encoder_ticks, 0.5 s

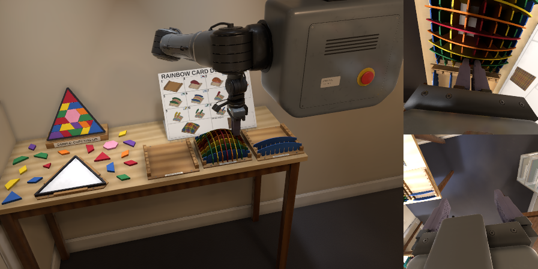R joints -26 135 18 101 -65 36 127, 465 -437 411, 0 0 -100, 0 -100 0, 94. L joints 80 26 -113 102 -65 -14 74, 399 113 80, 0 0 -100, 100 -1 0, 10. Torso joints 657. Base. Camera -777 506 840, 83 -18 -53, -23 -97 -4
1750,3585,2252,3196,1306,2452,3490,94,2959,2340,764,3210,1309,1885,2895,10,657,0,0,2048

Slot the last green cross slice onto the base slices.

1750,3585,2252,3196,1306,2452,3490,94,2967,2344,771,3222,1299,1890,2901,10,657,0,0,2048
